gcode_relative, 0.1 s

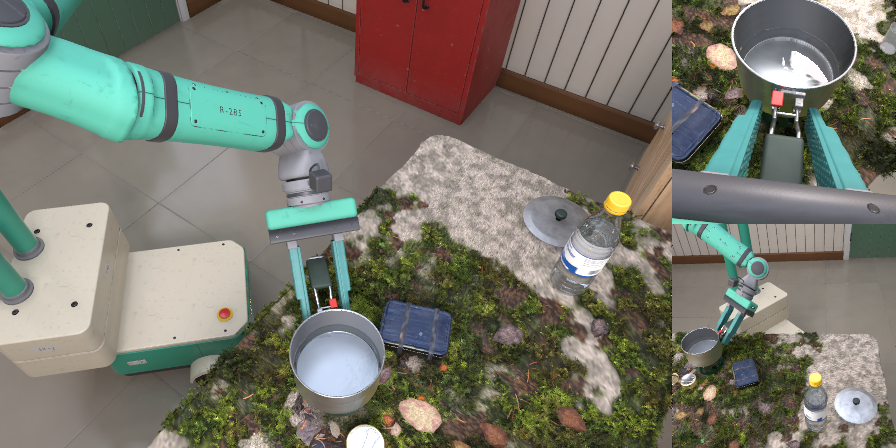R 312 -527 888, 3 -74 -67, -100 -5 1, 46. Camera 268 -901 1558, 10 63 -77, 99 -16 0

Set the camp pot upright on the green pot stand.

G91 G1 X-0.3 Y-0.1 Z0.0
